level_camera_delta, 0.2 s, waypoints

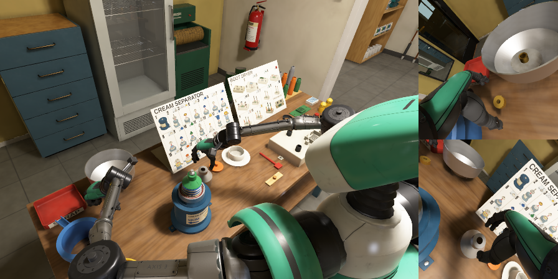R 19 737 735, 0 100 0, -83 0 56, 57, tips 15 10 125, 24 83 126, 6 82 126, -10 40 66, -22 39 60. L -334 791 565, 0 100 -1, 94 0 -34, 94, tips 15 6 124, 23 -102 125, 6 -103 125, -10 -40 66, -21 -39 59. Camera 1586, 4 64 77, 100 -6 0

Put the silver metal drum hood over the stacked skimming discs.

R500527500500500500479t500511500i500488500m501488500r500500501l501500500 L500500500500500500477t500486500i500512500m500512500r500500499l500500500
